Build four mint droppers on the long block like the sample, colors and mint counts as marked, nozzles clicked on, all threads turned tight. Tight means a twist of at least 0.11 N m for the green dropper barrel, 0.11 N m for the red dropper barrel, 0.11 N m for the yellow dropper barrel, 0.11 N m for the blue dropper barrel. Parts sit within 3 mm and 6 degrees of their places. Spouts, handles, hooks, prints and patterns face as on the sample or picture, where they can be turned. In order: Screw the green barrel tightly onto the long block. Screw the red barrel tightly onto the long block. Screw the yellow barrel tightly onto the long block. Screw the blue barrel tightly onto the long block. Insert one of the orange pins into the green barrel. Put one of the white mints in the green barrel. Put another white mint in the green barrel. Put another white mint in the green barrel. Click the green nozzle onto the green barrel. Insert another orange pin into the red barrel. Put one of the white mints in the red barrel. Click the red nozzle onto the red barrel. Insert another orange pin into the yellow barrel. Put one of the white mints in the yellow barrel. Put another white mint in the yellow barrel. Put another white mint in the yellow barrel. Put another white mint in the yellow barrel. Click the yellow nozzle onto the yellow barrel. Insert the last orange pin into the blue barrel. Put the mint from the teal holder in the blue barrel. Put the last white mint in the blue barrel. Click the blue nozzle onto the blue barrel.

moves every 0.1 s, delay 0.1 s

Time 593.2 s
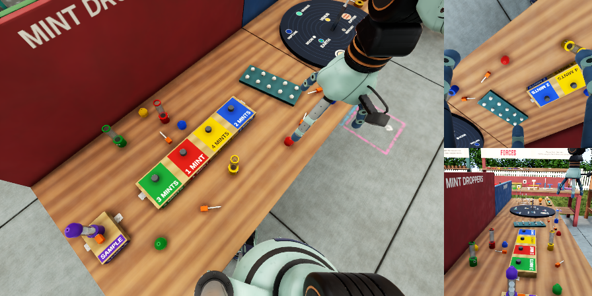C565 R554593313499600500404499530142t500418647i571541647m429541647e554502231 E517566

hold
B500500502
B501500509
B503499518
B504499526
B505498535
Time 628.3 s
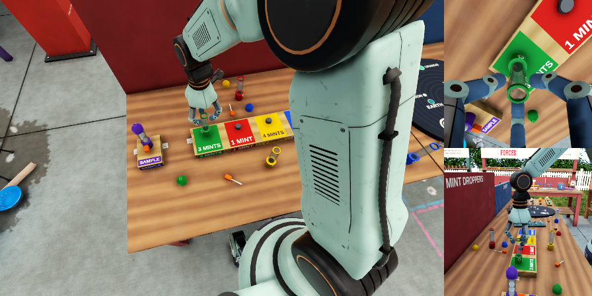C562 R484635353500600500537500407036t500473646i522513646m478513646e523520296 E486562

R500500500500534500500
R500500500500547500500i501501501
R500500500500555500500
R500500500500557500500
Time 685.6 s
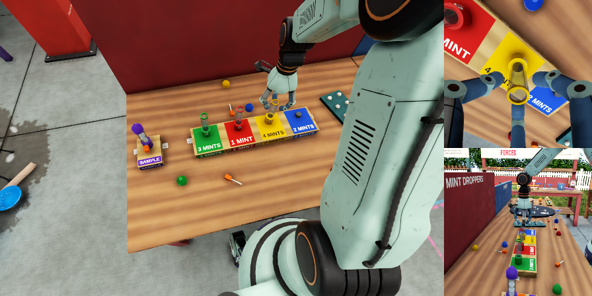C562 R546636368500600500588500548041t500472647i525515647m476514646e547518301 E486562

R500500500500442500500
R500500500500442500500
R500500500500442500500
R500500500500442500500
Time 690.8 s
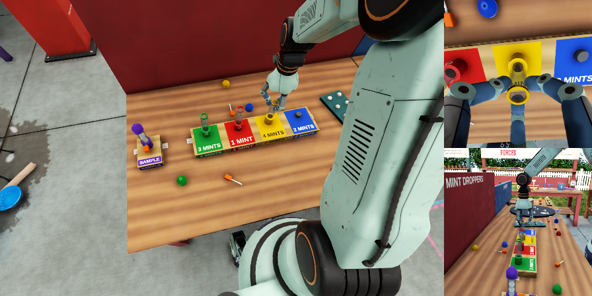C562 R546637368500600499588500452019t500482646i515509645m484509646e547519301 E486562

R500498499501522500500t500497500i503501500m498501500
Rt500496499i504502499m496502499
R500500500500501500500t500492500i507504500m493504500
R500501500499498500500
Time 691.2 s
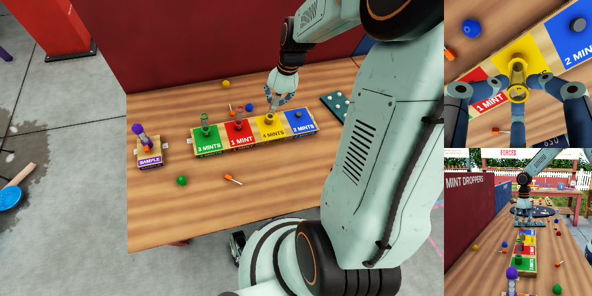C562 R546636368500600500565500424026t500479646i518510646m482510646e547518300 E486562

R500500500499487500500i504503501
R500500500500475500500
R500500500500464500500
R500500500500457500500
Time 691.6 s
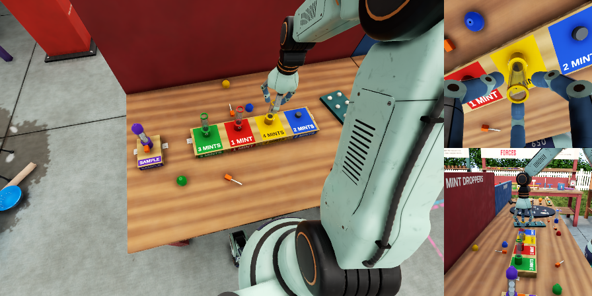C562 R546636368500600500578500437039t500472646i524514646m476514646e547518301 E486562

R500500500500455500500
R500500500500454500500t500505500i495497500m505497500
R500500500500460500500t500511500i490494500m510494500
R500500500499468500500t500511500i490494500m510494500
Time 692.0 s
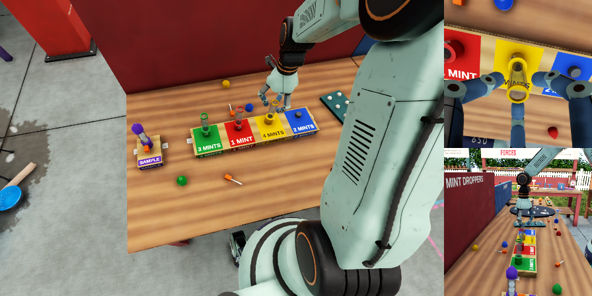C562 R546636368500600500600500499038t500473646i523513646m477513646e547518301 E486562

R500500500499483500500t500502499i496498498m504498498
Rt500509495i488493493m513493493
R500500500500499500500t500518490i478486485m523488485
Rt500523488i473483481m528485481
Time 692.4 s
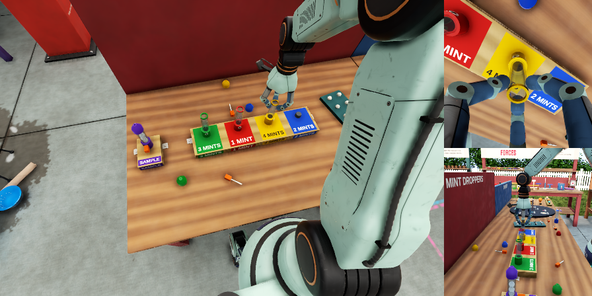C562 R546636368501600499596500528022t500481646i516510646m484509646e547518301 E486562

hold
R500499500500502500500t500521488
R500499500500512500500
R500499500501522500500
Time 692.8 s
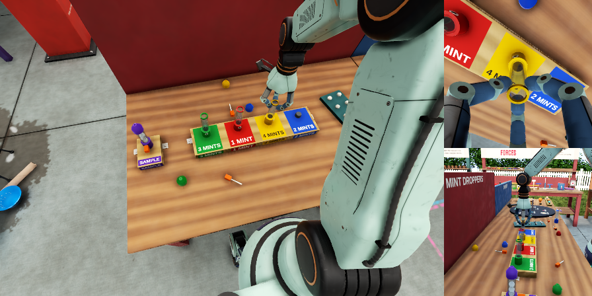C562 R546636368501600499596500528019t500482645i515509645m485509645e547518301 E486562

R500499500501526500500
R500499500500526500500
R500499500500525500500
R500499500500523500500
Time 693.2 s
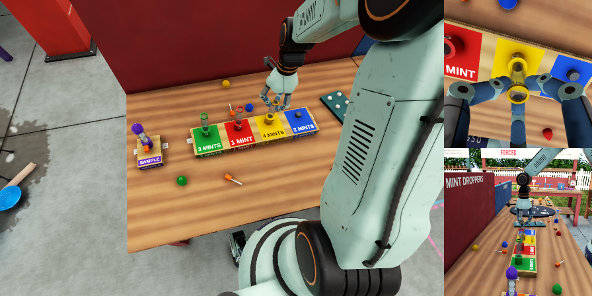C562 R546636368500600500600500492019t500482645i515509645m485509645e547518301 E486562

R500499500500523500500
R500499500500523500500i472486481m525483482
R500499500501523500500
R501499500501523500500
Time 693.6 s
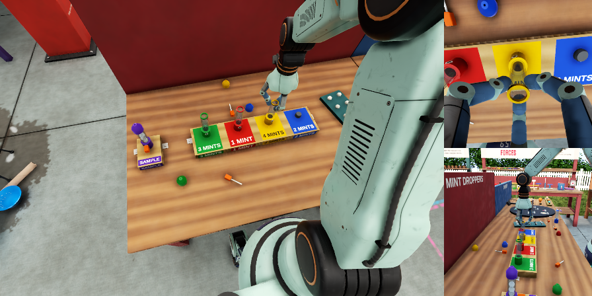C562 R546636367500600499591500458019t500482645i517507645m486510645e547518301 E486562

R501499500500523500500
R500499501500522500500i471488481m523482482
R500499501500517500500
R501499501500511500500m521479482
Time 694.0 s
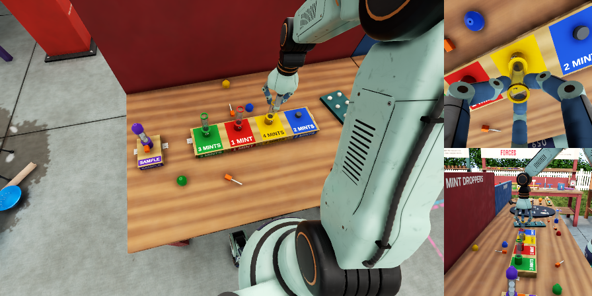C562 R546636367500600500571500430019t500482645i518506645m488511645e547518301 E486562

R501500500500496500500i468491481
Ri468492480m519477482
hold
hold
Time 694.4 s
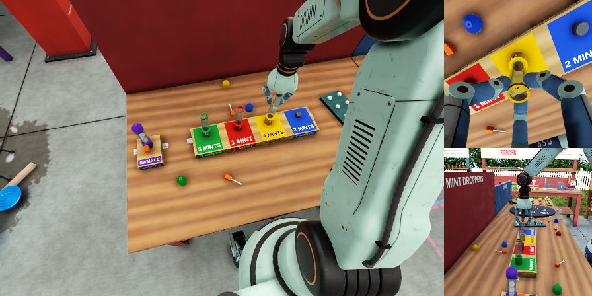C562 R546636367500600500570500429019t500482645i518506646m488511645e547518301 E486562

Ri467492480
Rt500512495i482493491m513489492
R500499501t500501500i498499500m501499500
Rt500498500i501501500m498501500
Rt500496500i503502500m497501500
R501496500t500492500i506505500m492503500
R500487500t500492500i505506500m489502500
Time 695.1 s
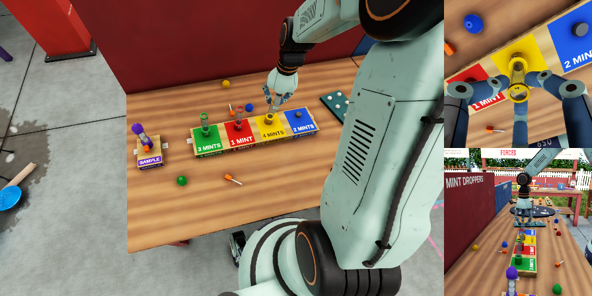C562 R545636368500600500570500429025t500479646i520507646m485513646e547518301 E486562

R503481498500497500500t500495500i503506500m491501500
R511481496500492500500
R525485492500483500500t500500501m499500501
R543490487500473500500t500500501
